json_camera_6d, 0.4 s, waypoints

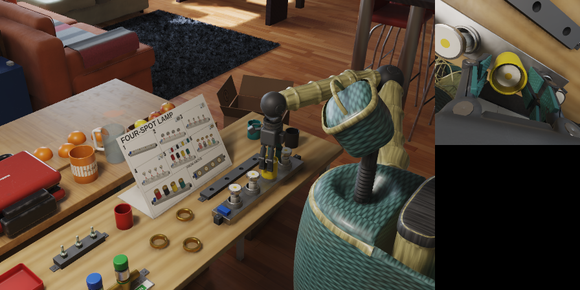R 190 58 1800, 1 84 54, 46 -49 75, 66. Base. Camera 1120, -1 -84 -54
{"arm": {"position": [0.190, 0.058, 1.800], "rotation": [-0.890, -0.237, 0.389, 0.455, -0.486, 0.746], "gripper": 0.066}, "base": [0.000, 0.000, 0.000]}

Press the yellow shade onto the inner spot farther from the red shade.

{"arm": {"position": [0.190, 0.037, 1.787], "rotation": [-0.890, -0.237, 0.389, 0.455, -0.486, 0.746], "gripper": 0.066}, "base": [0.000, 0.000, 0.000]}
